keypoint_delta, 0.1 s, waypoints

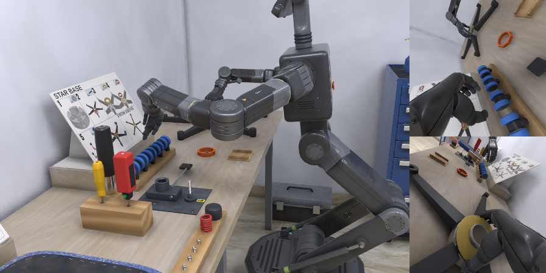R 34 537 1946, -4 99 -12, -58 -12 -80, 96, tips 17 -15 121, 22 112 121, 4 111 124, -13 108 121, -28 102 104. L -226 441 1364, -42 90 13, -29 0 -96, 50, tips 15 -14 124, 21 -79 126, 4 -79 125, -13 -79 121, -27 -81 109. Base. Camera 591, -1 32 95, 100 4 0

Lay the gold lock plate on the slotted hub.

R499500499502499502502501501t498511502i499491503m500491502r501497500l500500500 L500499499499500497502500505t500500500m500500500r500500500l499500500 B500500500
